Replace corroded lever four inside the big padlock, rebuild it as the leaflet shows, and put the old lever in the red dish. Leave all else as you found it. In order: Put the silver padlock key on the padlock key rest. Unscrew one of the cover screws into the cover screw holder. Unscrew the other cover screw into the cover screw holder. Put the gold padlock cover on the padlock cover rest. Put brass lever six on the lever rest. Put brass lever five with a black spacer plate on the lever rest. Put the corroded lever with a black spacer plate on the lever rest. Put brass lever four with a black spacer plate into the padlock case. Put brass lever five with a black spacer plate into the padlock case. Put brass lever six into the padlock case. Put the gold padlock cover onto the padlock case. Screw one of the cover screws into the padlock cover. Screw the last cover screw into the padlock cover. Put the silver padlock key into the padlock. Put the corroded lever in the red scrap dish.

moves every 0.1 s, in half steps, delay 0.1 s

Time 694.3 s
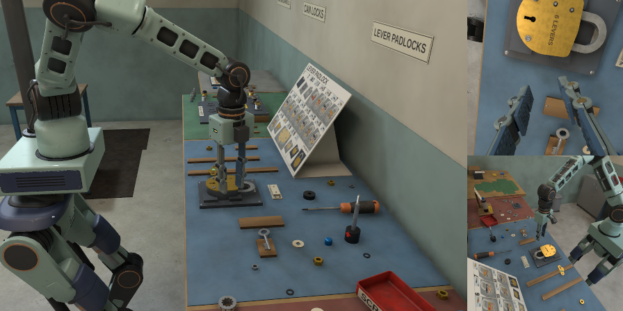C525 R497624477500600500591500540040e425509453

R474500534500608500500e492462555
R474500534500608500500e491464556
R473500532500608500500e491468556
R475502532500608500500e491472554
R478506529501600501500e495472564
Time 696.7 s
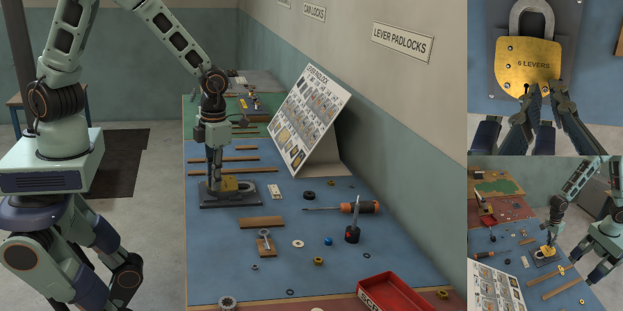C525 R487631489499600500548501412014e426498478

hold
R500504500
hold
hold
R500504500500500500493
hold
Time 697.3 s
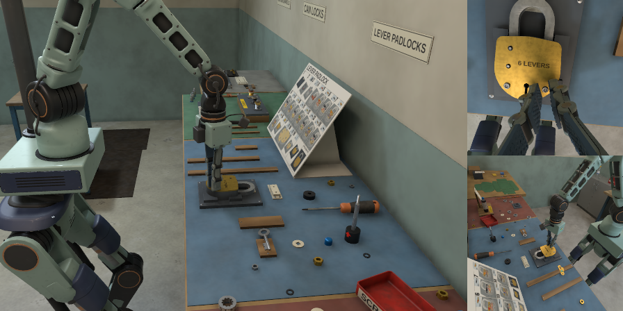C525 R487631489499600500548501412013e426498479

hold
hold
hold
hold
R500504500500490500500
R500504500500476500500
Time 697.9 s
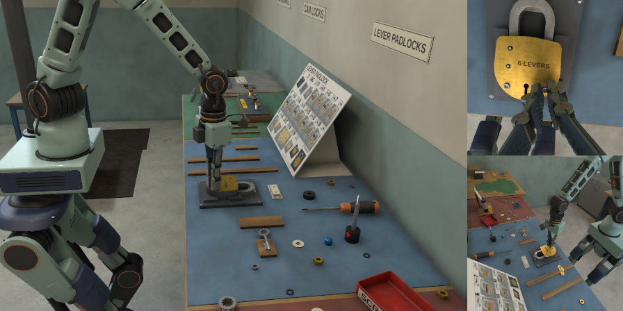C525 R487631489500600500550500414008e426498479

R500504500500450500500
R500504500500420500500
R499504499500402500500
R499504499500396500500
R499504499500394500500e501510463
